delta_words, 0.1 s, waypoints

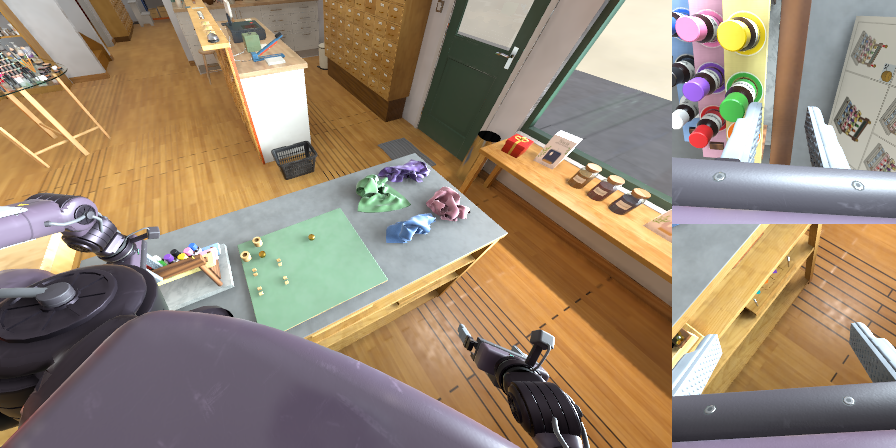R 370 602 107, 27 77 59, 91 0 -41, 110. L -531 615 291, 5 100 3, 43 0 -90, 36. Base. Camera 835, 0 79 61, 100 0 0

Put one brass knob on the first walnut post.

R right 1 L up 30 tipleft 1 open 5 B500500500
